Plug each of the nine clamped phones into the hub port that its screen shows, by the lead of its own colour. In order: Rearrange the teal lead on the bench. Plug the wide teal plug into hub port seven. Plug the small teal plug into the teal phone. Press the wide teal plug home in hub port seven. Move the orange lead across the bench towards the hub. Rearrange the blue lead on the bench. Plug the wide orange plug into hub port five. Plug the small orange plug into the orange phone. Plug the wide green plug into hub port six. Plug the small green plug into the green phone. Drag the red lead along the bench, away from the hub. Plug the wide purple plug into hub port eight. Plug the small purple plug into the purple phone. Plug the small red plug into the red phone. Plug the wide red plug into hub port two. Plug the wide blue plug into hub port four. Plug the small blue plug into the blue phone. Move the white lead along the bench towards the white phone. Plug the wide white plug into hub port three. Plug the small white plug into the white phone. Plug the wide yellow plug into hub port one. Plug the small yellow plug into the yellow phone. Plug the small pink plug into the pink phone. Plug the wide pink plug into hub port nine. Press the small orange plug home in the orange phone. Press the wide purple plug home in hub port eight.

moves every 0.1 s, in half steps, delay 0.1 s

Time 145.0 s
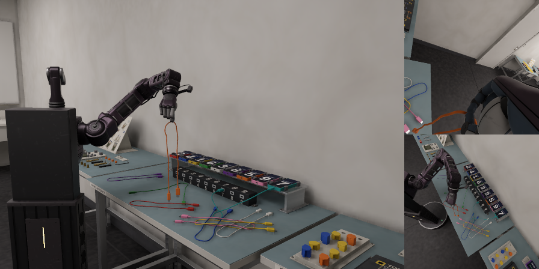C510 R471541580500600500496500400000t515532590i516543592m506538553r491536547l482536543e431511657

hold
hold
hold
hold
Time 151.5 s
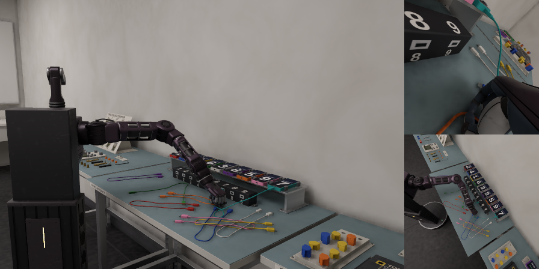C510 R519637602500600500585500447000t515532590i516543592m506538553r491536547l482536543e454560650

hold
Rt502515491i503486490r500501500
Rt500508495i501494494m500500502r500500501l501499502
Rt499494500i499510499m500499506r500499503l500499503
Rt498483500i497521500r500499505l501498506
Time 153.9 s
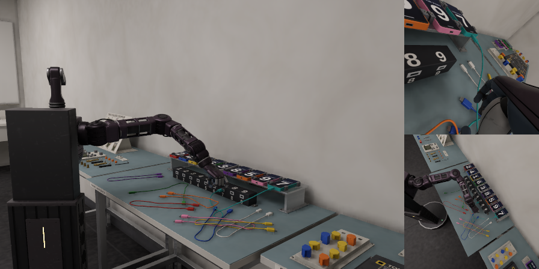C510 R516614604500600500591500459025t513513591i513566591m506536563r492534556l482534549e450551658

R452474530500436500500
R452482530500436500500
R452486530500436500500
R450486532500434500500e501468492
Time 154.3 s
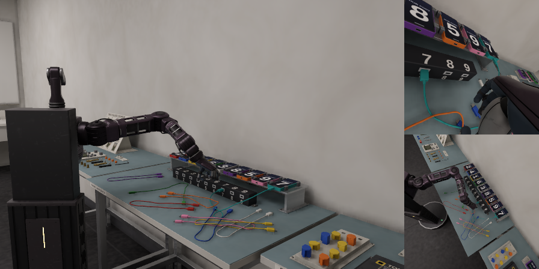C510 R506610610500600500600500505025t513513591i513566591m506536563r492534556l482534549e448549660

R450486532500434500500e502444482
R448486532502434502500e503436472
R452488530502438502500e501442472
R456488529500444502500e499450474
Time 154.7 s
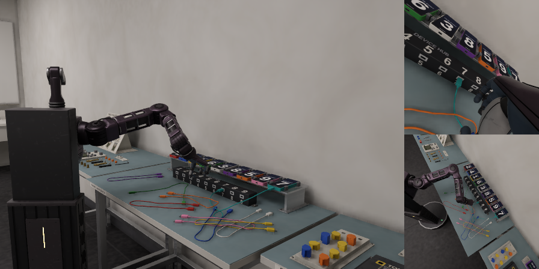C510 R496607617501600500587499550025t513513591i513566591m506536563r492534556l482534549e448537656

R465490524500456502500e499460478
R472492517500466502500e500470480
R483496510500480500500e502484486
hold
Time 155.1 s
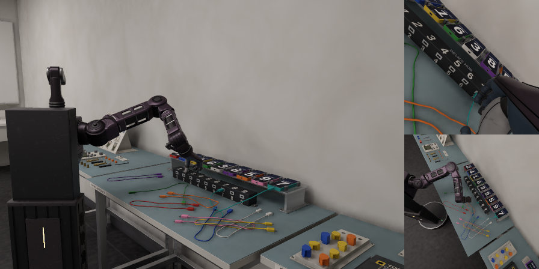C510 R490605621500600500571500571025t513513591i513566591m506536563r492534556l482534549e447530653

hold
hold
R503502490500520500500t501511500i501489501l501499501e499486488
R507506479500542500500t500504500i500498500e495468479
R510508471500558500500t501507498i501494498m500500498r500500498l501500499e494470481
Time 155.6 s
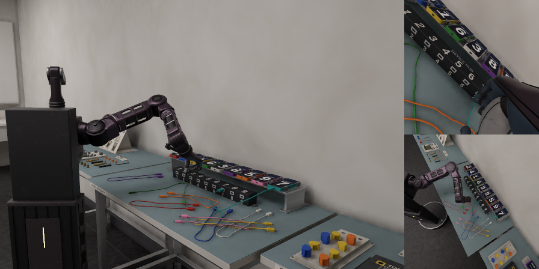C510 R491606620500600500577500564019t513518591i514561592m506536563r492534556l482533550e446527651

R510508467500566500500t501504500i501495500m499500500r500501500l501500500e494484497
R510510467500570500500t501505500i500496501l500500501e493494509
R512510467500572500500t500500501i500496501m500500501r500500501l500500501
R512510467500570500500t500501500
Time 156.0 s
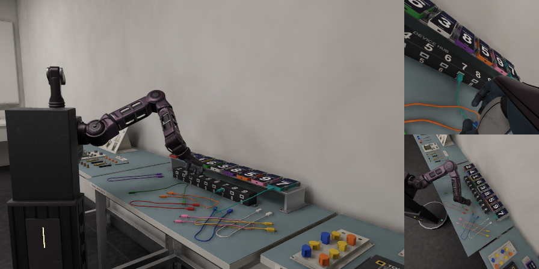C510 R493608612500600501598500519011t514523591i514557592m505536562r492534555l482533550e445524651

R512510465498570500500t500501500
R512510465498570500500t501502498i501496498r500500499
R512510467498570500500t501508496i502490496m500500498r500500498l500500498
R512510467500570500500t500501499i500498499m499500500r500500499l500500499e505482472
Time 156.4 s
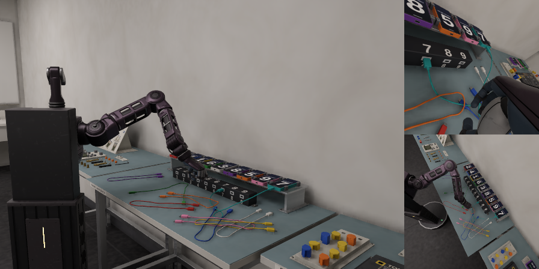C510 R497610605500600500595500468008t515525590i515553591m505536562r492534555l482533550e444525652

R512510467500570500500t501506498i501495498m500500498r500500498l500500499e511468445
R512508467498566500500t500497502i499505502m500500501r500500501l500500501
R512508469498560500500i499504502
R507506475498550500500
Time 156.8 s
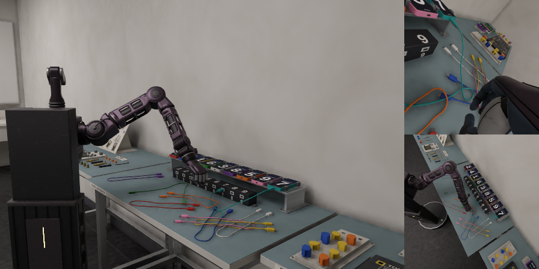C510 R500613598500600501568501426003t515528589i515551590m505536561r492534554l482533549e447518637

R504506482498540500500e514506465
R501502492498522500500e509510489
Re504506497
hold
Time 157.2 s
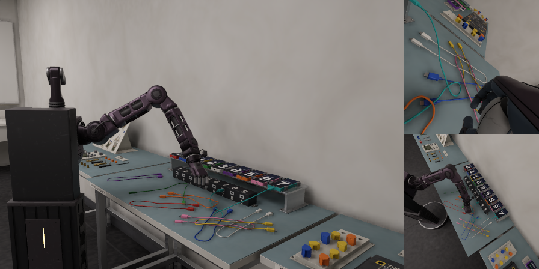C510 R501614595500600500548500412007t515525590i515554591m505536562r492534555l482533550e449518633

R498498500500500500500
hold
hold
B499500499
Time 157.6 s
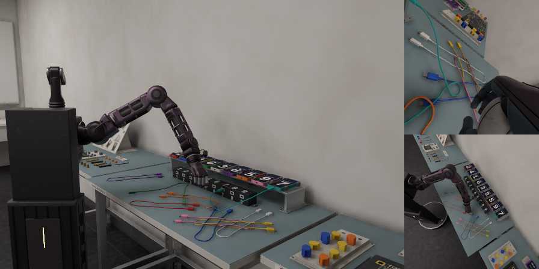C510 R501614595500600500548500412007t515525590i515554591m505536562r492534555l482533550e449518632

B492498494
B479495484
B464491472
R499502488 B453489464
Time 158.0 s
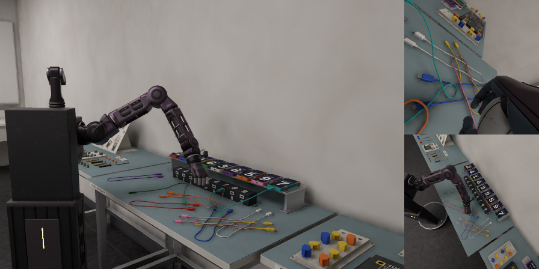C510 R502613586500600499545499411007t515525590i515554591m505536562r492534555l482533550e453518620

B446488459
B444489457
B448490460
B458491468
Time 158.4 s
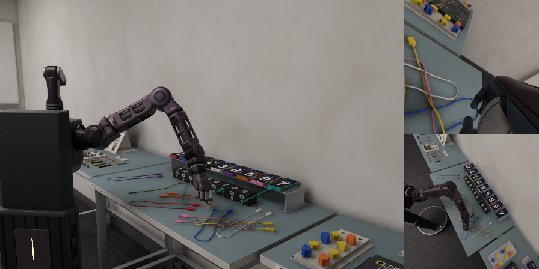C510 R506614542500600500534500406007t515525590i515554591m505536562r492534555l482533550e460518583

B471493477
B486496488
hold
hold
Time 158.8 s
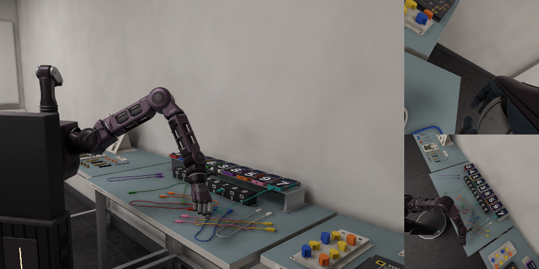C510 R505614522500600501528501404007t515525590i515554591m505536562r492534555l482533550e462518571

hold
hold
hold
hold
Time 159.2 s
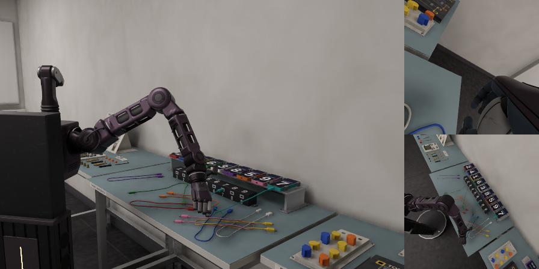C510 R505614523500600500529500404007t515525590i515554591m505536562r492534555l482533550e462518571

hold
R498518504
R500540504e522540519
R500550504
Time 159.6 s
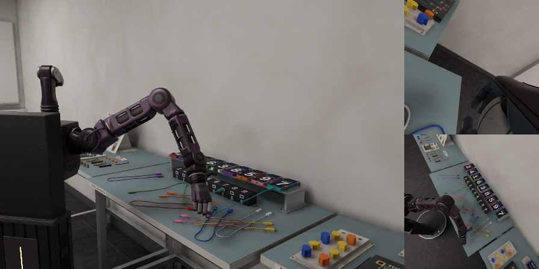C510 R505616523500600500529500404007t515525590i515554591m505536562r492534555l482533550e464522573

R499550506
R497544506
R498534502
R498518502
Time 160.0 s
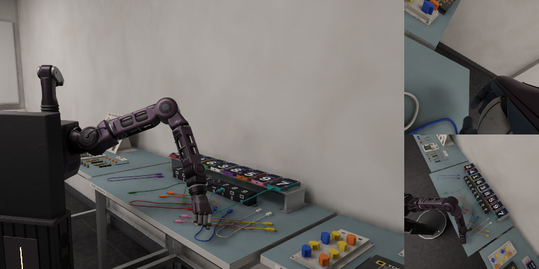C510 R505627524500600500529500404007t515525590i515554591m505536562r492534555l482533550e468531575

hold
hold
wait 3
R498500502
hold
